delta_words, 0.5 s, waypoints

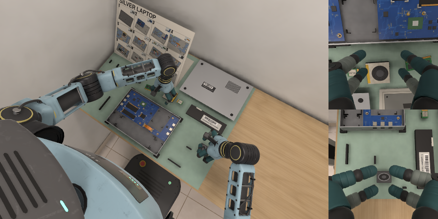R 123 801 128, -42 86 28, 56 0 83, 16, tips 19 -16 109, 19 16 109, -19 16 109, -19 -16 109. L -51 854 373, -13 98 -17, -80 -1 59, 58, tips 19 37 131, 19 -37 131, -19 -37 131, -19 37 131. Base. Camera 916, -5 94 33, 100 5 0

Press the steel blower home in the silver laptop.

R right 0 close 1t500500500i500500500m500500500r500500500 L right 12 down 4 away 6 ccw 2 open 1t500500500i500499500m500500500r500500500 B500500500
